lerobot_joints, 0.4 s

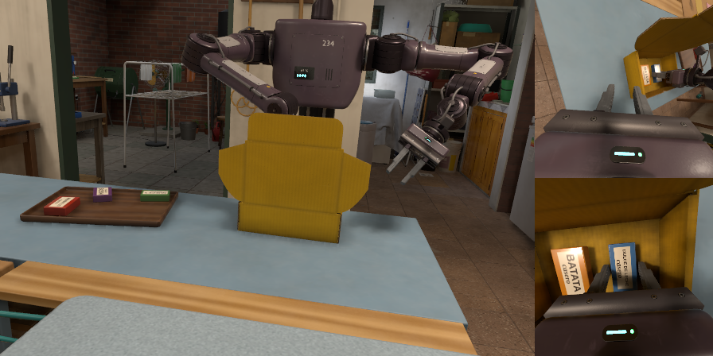R joints 85 18 -114 92 -61 -21 -16, 487 -43 822, 26 0 -97, -1 -100 0, 52. L joints 74 89 -92 119 -35 12 -70, 461 254 958, 39 -57 -72, -27 -82 50, 33. Torso joints 756. Base. Camera 1494 118 1200, -95 -18 -26, -20 98 6
{"right_j1.pos": 84.7, "right_j2.pos": 17.7, "right_j3.pos": -113.6, "right_j4.pos": 92.4, "right_j5.pos": -60.7, "right_j6.pos": -20.5, "right_j7.pos": -15.8, "right_grip.pos": 47, "left_j1.pos": 74.1, "left_j2.pos": 89.0, "left_j3.pos": -92.1, "left_j4.pos": 118.5, "left_j5.pos": -35.5, "left_j6.pos": 11.7, "left_j7.pos": -69.6, "left_grip.pos": 30, "t1.pos": 756.2, "forward.pos": 0.0, "left.pos": 0.0, "turn_left.pos": 0.0}

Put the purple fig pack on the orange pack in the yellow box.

{"right_j1.pos": 85.3, "right_j2.pos": 18.0, "right_j3.pos": -113.1, "right_j4.pos": 93.2, "right_j5.pos": -61.5, "right_j6.pos": -20.3, "right_j7.pos": -15.3, "right_grip.pos": 52, "left_j1.pos": 74.1, "left_j2.pos": 89.0, "left_j3.pos": -92.1, "left_j4.pos": 118.5, "left_j5.pos": -35.4, "left_j6.pos": 11.7, "left_j7.pos": -69.7, "left_grip.pos": 30, "t1.pos": 756.2, "forward.pos": -0.1, "left.pos": 0.0, "turn_left.pos": 0.0}
